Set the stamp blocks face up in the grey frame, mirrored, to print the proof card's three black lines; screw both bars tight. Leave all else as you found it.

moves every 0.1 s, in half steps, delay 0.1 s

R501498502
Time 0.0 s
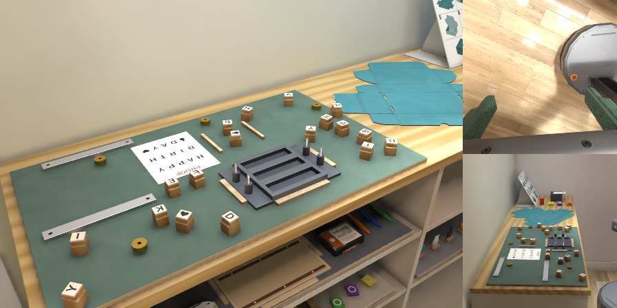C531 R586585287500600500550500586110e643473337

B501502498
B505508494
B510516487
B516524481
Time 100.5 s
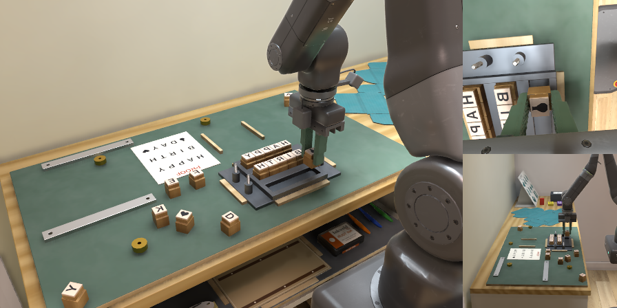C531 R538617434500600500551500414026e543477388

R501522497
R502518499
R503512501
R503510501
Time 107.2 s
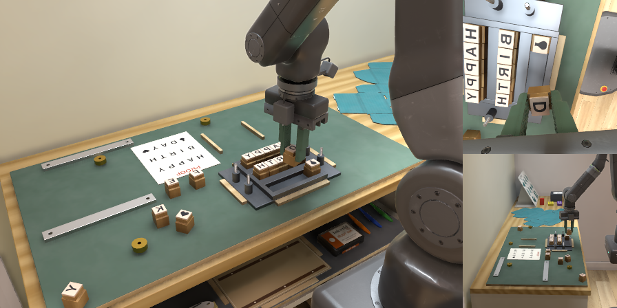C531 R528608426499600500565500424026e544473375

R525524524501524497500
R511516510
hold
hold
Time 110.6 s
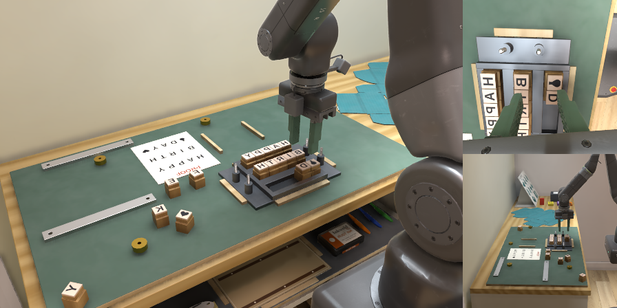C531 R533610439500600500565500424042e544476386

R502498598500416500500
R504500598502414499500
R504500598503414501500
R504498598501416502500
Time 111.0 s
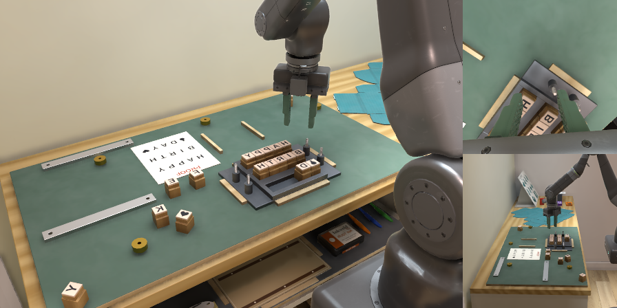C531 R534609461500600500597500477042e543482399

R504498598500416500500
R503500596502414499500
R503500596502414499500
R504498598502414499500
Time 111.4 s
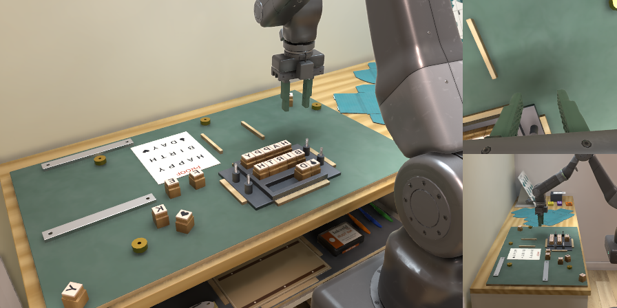C531 R535609481500600499595501532042e543491412

R504498598500414500500
R503500596501414502500
R503502596503416501500
R502504594502424499500
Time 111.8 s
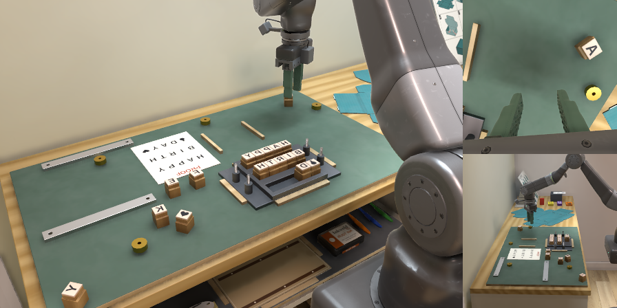C531 R536609502500600499556501583042e543503426

R501510586502436499500
R501520564501460502500
R502524537501482502500
R501514515
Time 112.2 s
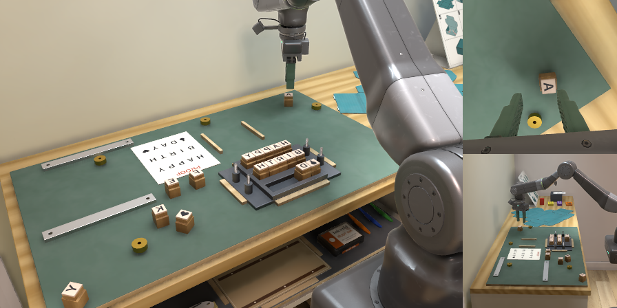C531 R537612524500600499504501600042e542519438

hold
R500498496502500499500
R500498496
hold
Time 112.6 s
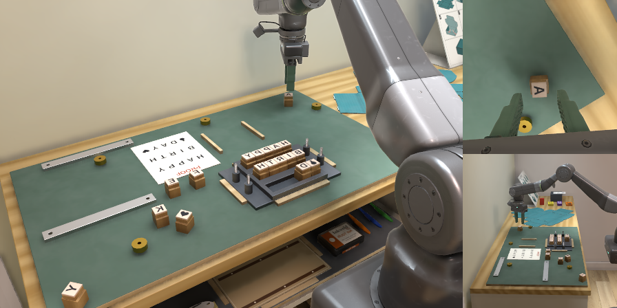C531 R538614526500600499502501600042e542522439

hold
hold
hold
R496496497
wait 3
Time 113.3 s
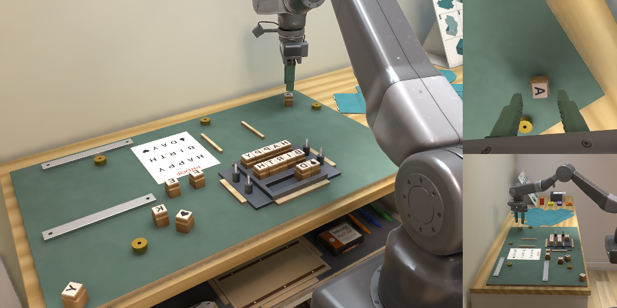C531 R537614526500600500502500600042e542521439

R501512497500502500500
R501526497500504500500
R501534497500504500500
R501536497
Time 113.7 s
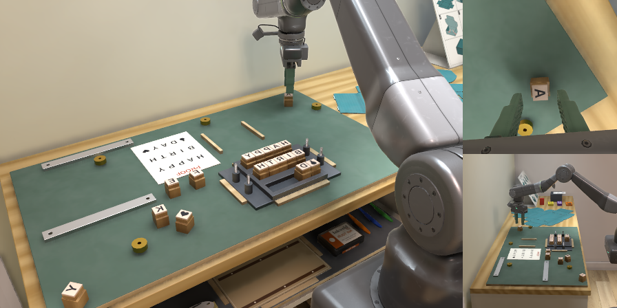C531 R537617526500600500503500600042e542523440

R499530498
R499522498500500500460
R499514498500500500460
R499506498502500499460
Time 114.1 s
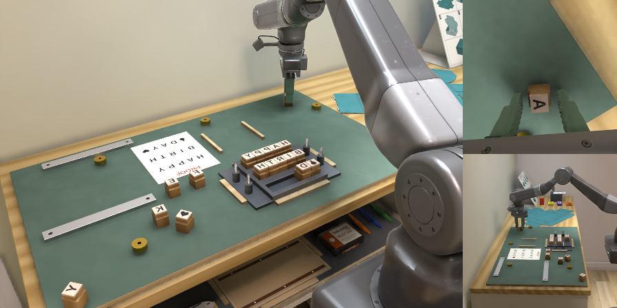C531 R537623526500600499504501600042e541526442

R501498497502500499468
hold
R499498498
hold
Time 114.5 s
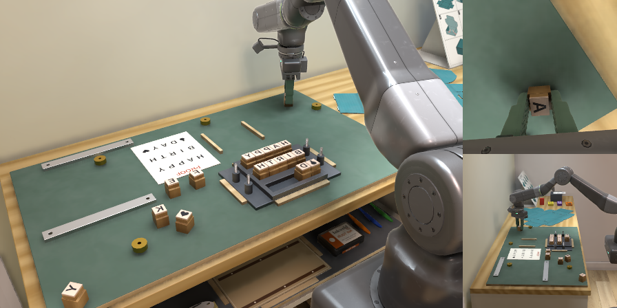C531 R537625526500600500504500600026e541526442

hold
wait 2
R501478497
R500456496
R499436485
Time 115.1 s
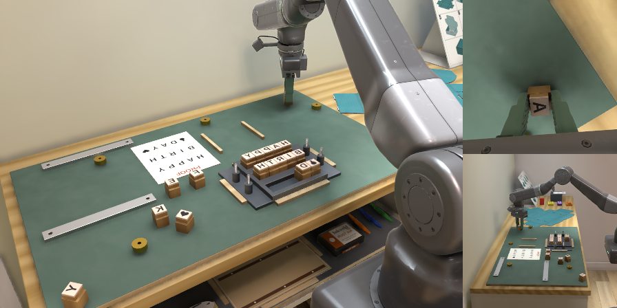C531 R537622526500600500504500600026e541526441

R496428469500496500500
R495438443500490500500
R492458418498486501500
R491478400498482501500
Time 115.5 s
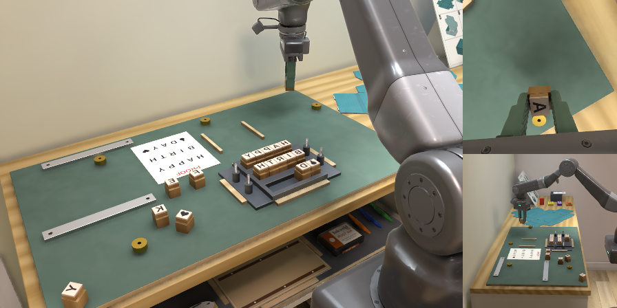C531 R536609517500600500499500600026e542513434

R489490392500480500500
R490496390500480500500
R492498389499482498500
R492500389499482498500
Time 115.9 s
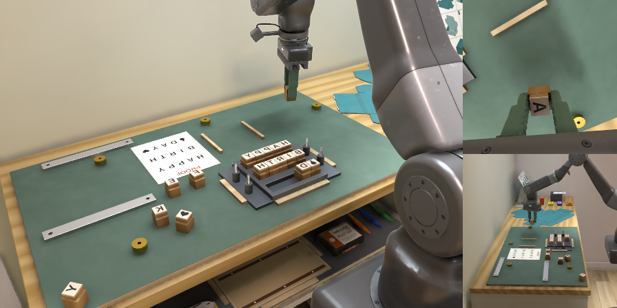C531 R534607494500600500485500599026e542497419

R490498390498480501500
R490498390498480501500
R490498390500480500500
R492498389500482500500
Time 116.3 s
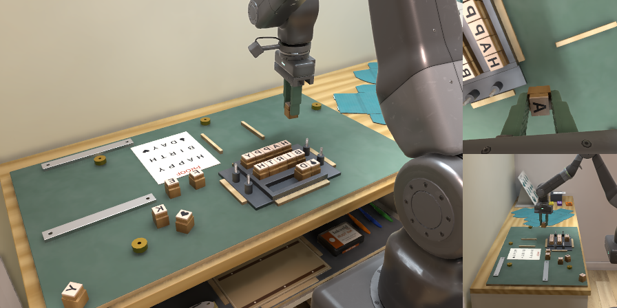C531 R531607470500600500470500596026e542486405

R493498391498482501500
R491500392498480501500
R489500392500480500500
R491506396500484500500
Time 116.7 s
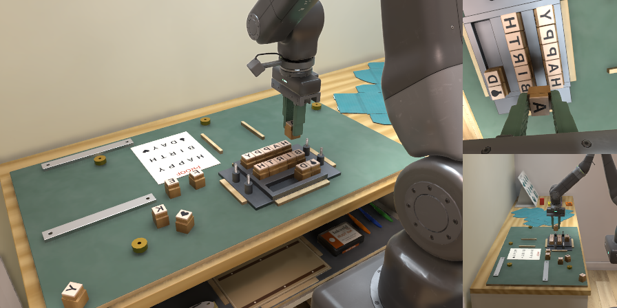C531 R529607446500600500457500590026e542478390

R493512406498488501500
R495520434498492501500
R497524461
R500516482
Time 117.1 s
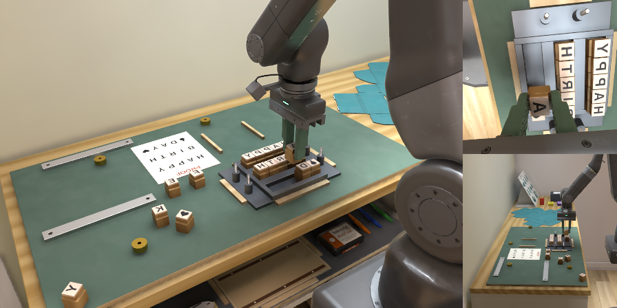C531 R527611429500600500449500586026e542474380

hold
hold
hold
R500500500
hold
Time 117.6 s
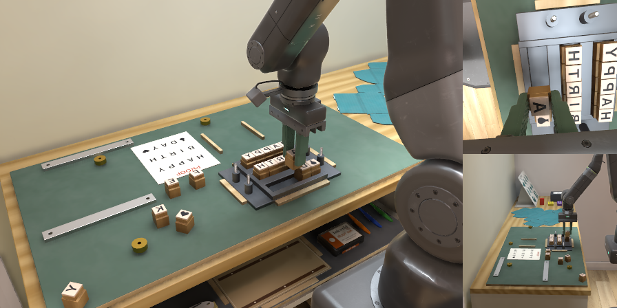C531 R527612427500600500450500586026e541475381

R500500500
R500502500
hold
hold
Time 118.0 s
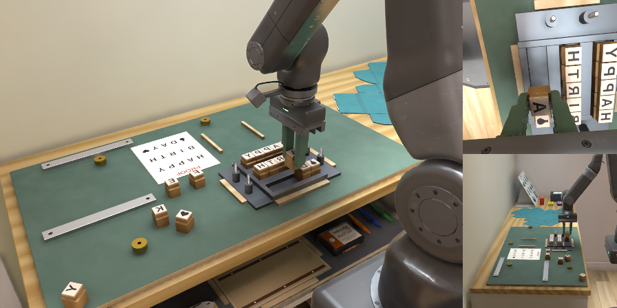C531 R527612428500600500450500586026e541475381

hold
R502512499
R502528499500498500500
R502532499
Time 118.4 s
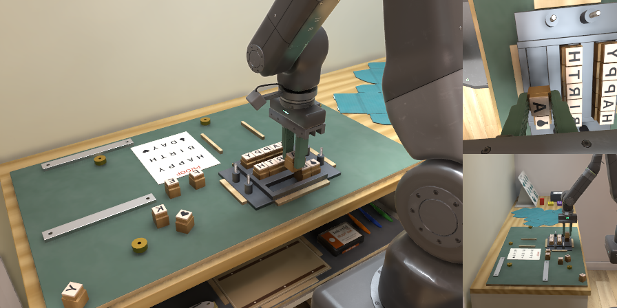C531 R527614428500600500449500586026e540475382

R502528499
R501522497
R501516497
R502512499
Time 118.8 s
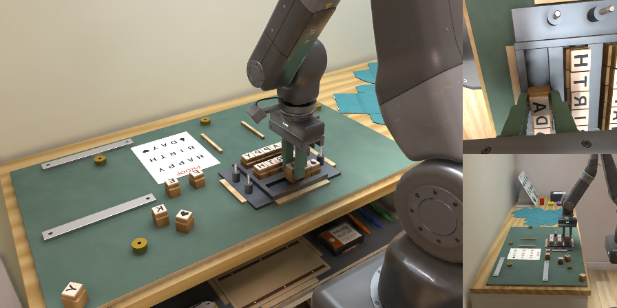C531 R527620428500600499449500586026e537478387

R503510501
R504508503
R504504503
R503502501
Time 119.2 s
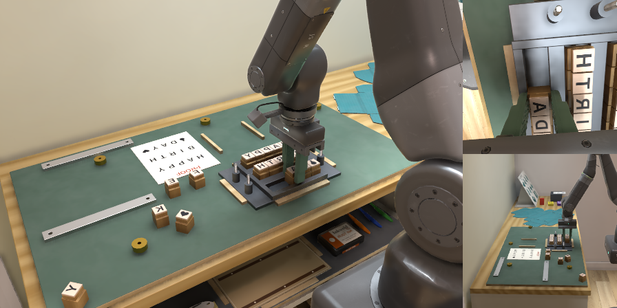C531 R528622428500600499449501586026e535480390

R502500499502500499500
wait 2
R502500499500500500510
R502500499500500500509
hold
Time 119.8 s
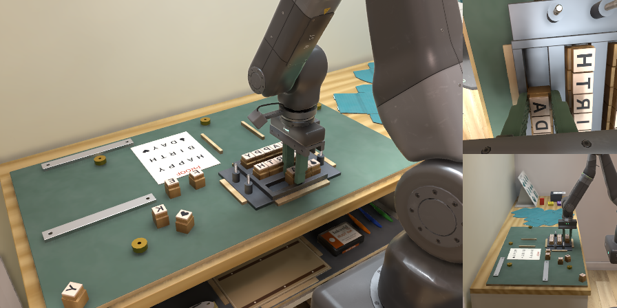C531 R528623428500600500449500586026e535480390

hold
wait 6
R502498499
hold
hold
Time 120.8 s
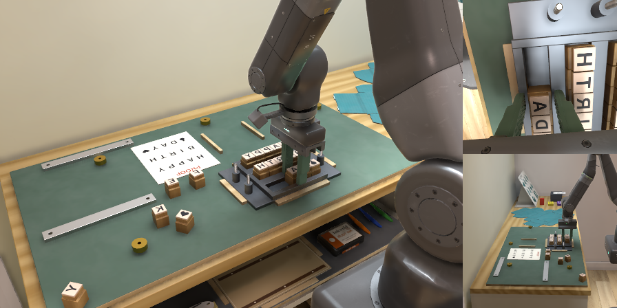C531 R528623428500600500449500586035e535480390

R501498497
hold
R499496498500500500507
R500478500
R499458498
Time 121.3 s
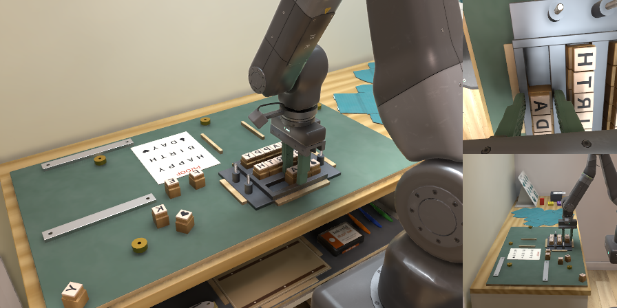C531 R528623428500600500449500586035e535480390

R486444484500498500500
R466442470500496500500
R445458453500490500500
R428480441500486500500
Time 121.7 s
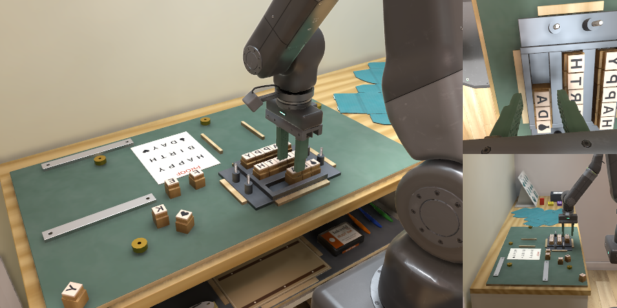C531 R524612425500600500448500585042e540474379

R420494434500482500500
R417498431498480501500
R414500430498478501500
R414500430498478501500
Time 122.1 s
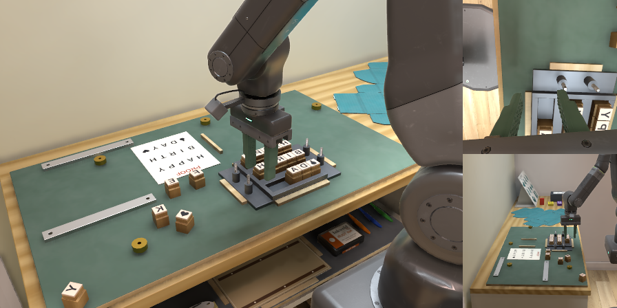C531 R507609412501600500437500578042e536473369

R414500430498480501500
R414500430499480503500
R414502430501478502500
R414500430500478500500
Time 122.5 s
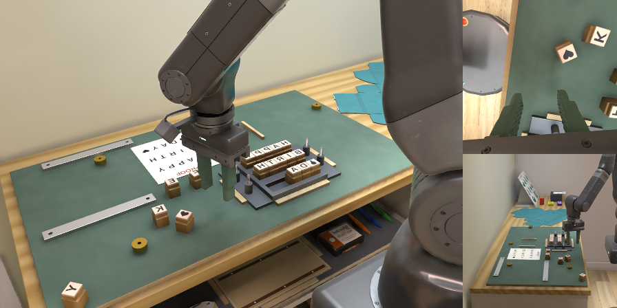C531 R490609399501600500427501568042e529474363

R414500430498480501500
R415500432498480501500
R415500432498480501500
R415502432498478501500
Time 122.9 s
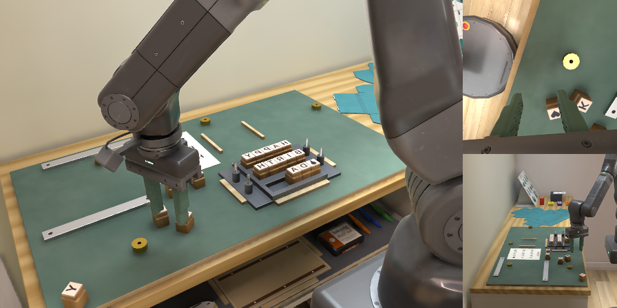C531 R469609382501600500416501554042e520477356

R415502432499478503500
R416502434499480503500
R421506436498484501500
R428512441498486501500
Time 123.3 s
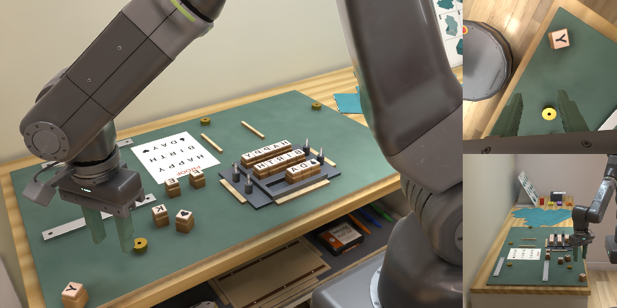C531 R450609367500600500408500540042e509482349

R449520458
R471524476501496502500
R489514490
hold
